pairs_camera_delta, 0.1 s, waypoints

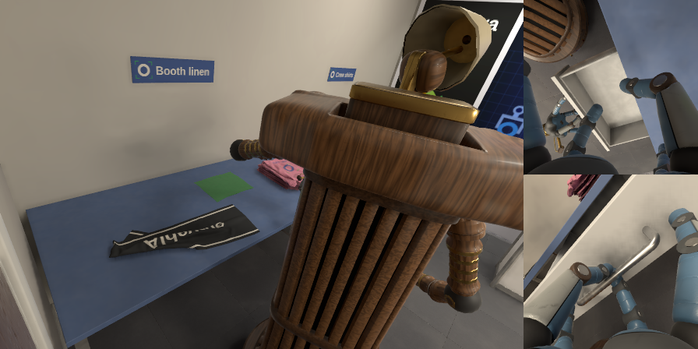R 509 395 1557, -69 -27 67, -3 94 35, 0, tips 0 -7 178, 116 0 177, 1 3 178, -116 0 177. L 271 138 1463, -14 87 47, -90 -31 31, 46, tips 0 33 179, 146 0 157, 0 -33 178, -146 0 157. Base. Camera 1703, 14 -87 -47

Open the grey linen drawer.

R: position x=+13 y=+9 z=-11 rotation rx=+0.0 ry=+0.0 rz=-0.1 thumb thumb_x=+0 thumb_y=+30 thumb_z=-24 index index_x=+0 index_y=+0 index_z=+0 middle middle_x=-1 middle_y=-42 middle_z=-38 ring ring_x=-1 ring_y=+0 ring_z=+0 | L: position x=+0 y=+0 z=+0 rotation rx=+0.0 ry=+0.1 rz=+0.0 grip=+1 thumb thumb_x=+0 thumb_y=+1 thumb_z=+0 index index_x=+0 index_y=+0 index_z=+1 middle middle_x=+0 middle_y=-1 middle_z=+1 ring ring_x=+0 ring_y=+0 ring_z=+0 | base forward=+0 left=+0 turn_left=+0.0
